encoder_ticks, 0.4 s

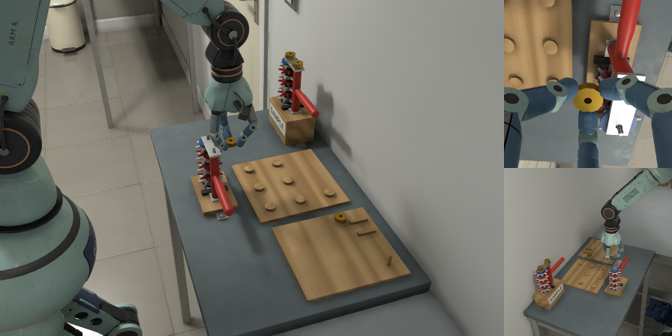R joints -3 8 120 -1 44 -151, 385 22 160, 2 0 -100, -91 42 -2, 21, tips 0 -18 146, 16 10 146, -16 9 146. Torso joints 274. Base. Camera 172 -846 771, 23 76 -61, 96 -29 0
2009,2135,3408,2036,2548,332,21,0,-18,146,16,10,146,-16,9,146,274,0,0,2048

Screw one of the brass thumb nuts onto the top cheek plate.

1925,2075,3462,2027,2560,302,6,0,-13,144,11,6,143,-10,5,143,274,0,0,2048
